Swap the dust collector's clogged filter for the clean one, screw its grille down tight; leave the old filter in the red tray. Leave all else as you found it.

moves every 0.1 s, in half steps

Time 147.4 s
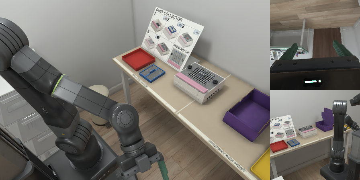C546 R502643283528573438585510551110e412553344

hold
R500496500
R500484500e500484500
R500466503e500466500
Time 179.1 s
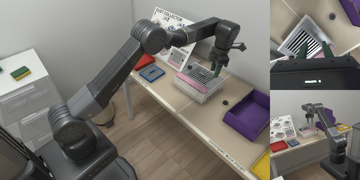C546 R589657425500600499489499401043e505580391

R459498549500600500500
R461500551501600498500
R460500552501600498500
R460500552500598500500
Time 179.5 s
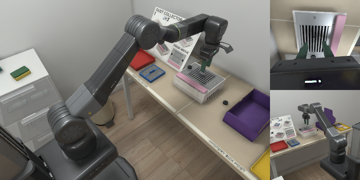C546 R581657436500600499424500435043e500578396

R459502554500598500500
R457506556501594498500
R457508556501574498500
R460510552500552500500
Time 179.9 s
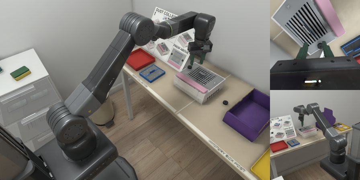C546 R572658448500600500400500495043e495578402

R469510539500528500500
R480508525502512501500
R487504511
hold
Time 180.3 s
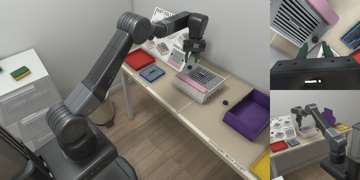C546 R568660455499600500400499509043e493579405

R498498499
hold
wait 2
R498518499500496500500
R500536500498492499500
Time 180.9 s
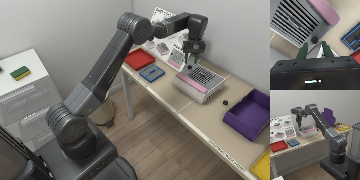C546 R568663455499600500400499507043e493579405

R500540500498492499500
R498530499
R500522497501498498500
R500518497
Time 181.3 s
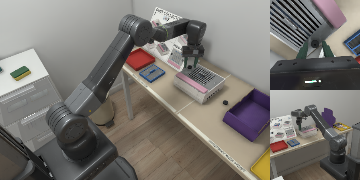C546 R568670455500600499400500504043e494582406

R498510499
hold
R498498499
R498498499500500500467
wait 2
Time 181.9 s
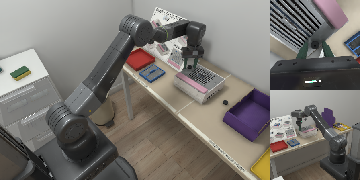C546 R568671455500600499400500504043e494582407

hold
hold
hold
hold
hold
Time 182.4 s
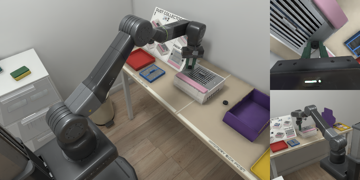C546 R568671455500600499400500504023e494582407

R498498499502452501500
R498498499502402501500
R498498499500384500500
R500498500500384500500
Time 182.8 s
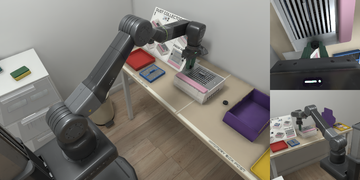C546 R568671455500600500420500440023e494582406

R500498500499384502500
R501498498499382502500
R501498498500382500500
R500498500500384500500
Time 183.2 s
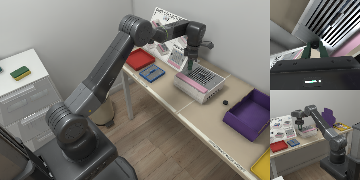C546 R568671455500600500495500400023e494582406

R500498500500384500500
R500498500500382500500
R500498500500382500500
R500498500500384500500
